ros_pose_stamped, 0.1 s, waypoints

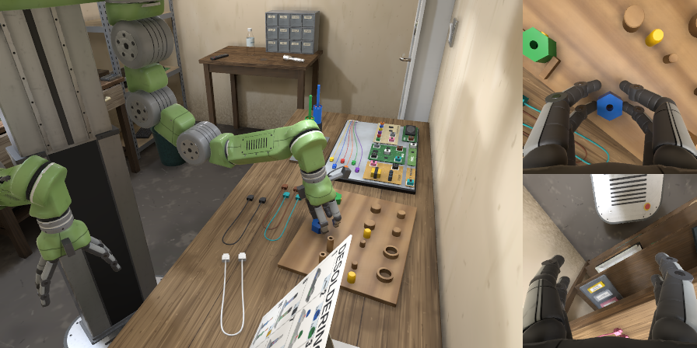R 272 -146 841, 0 0 -100, 9 100 0, 126, tips 18 -74 147, 18 74 147, -18 74 147, -18 -74 147. L 530 393 835, 13 23 -97, 87 -50 0, 25, tips 18 21 145, 18 -20 145, -18 -25 147, -18 26 146. Base. Camera 959 -232 1427, -63 58 -51, 69 72 -3
right_pose: {position: {x: 0.2723, y: -0.1460, z: 0.8414}, orientation: {x: -0.043, y: -0.999, z: -0.001, w: 0.001}}
right_gripper: {position: 0.1261}
right_thumb: {thumb_x: 0.0184, thumb_y: -0.0738, thumb_z: 0.1467}
right_index: {index_x: 0.0184, index_y: 0.0737, index_z: 0.1467}
right_middle: {middle_x: -0.0184, middle_y: 0.0737, middle_z: 0.1467}
right_ring: {ring_x: -0.0184, ring_y: -0.0736, ring_z: 0.1467}
left_pose: {position: {x: 0.5300, y: 0.3933, z: 0.8352}, orientation: {x: -0.858, y: -0.496, z: -0.113, w: 0.066}}
left_gripper: {position: 0.0248}
left_thumb: {thumb_x: 0.0185, thumb_y: 0.0208, thumb_z: 0.1452}
left_index: {index_x: 0.0184, index_y: -0.0200, index_z: 0.1452}
left_middle: {middle_x: -0.0184, middle_y: -0.0252, middle_z: 0.1465}
left_ring: {ring_x: -0.0184, ring_y: 0.0257, ring_z: 0.1463}
base: {forward: 0.0000, left: 0.0000, turn_left: 0.000}

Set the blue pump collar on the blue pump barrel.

right_pose: {position: {x: 0.2721, y: -0.1454, z: 0.8416}, orientation: {x: -0.043, y: -0.999, z: -0.002, w: 0.000}}
left_pose: {position: {x: 0.5298, y: 0.3927, z: 0.8359}, orientation: {x: -0.858, y: -0.496, z: -0.115, w: 0.066}}
left_gripper: {position: 0.0018}
left_thumb: {thumb_x: 0.0185, thumb_y: 0.0112, thumb_z: 0.1423}
left_index: {index_x: 0.0184, index_y: -0.0058, index_z: 0.1394}
left_middle: {middle_x: -0.0184, middle_y: -0.0058, middle_z: 0.1398}
left_ring: {ring_x: -0.0184, ring_y: 0.0061, ring_z: 0.1396}
base: {forward: 0.0004, left: -0.0003, turn_left: 0.000}
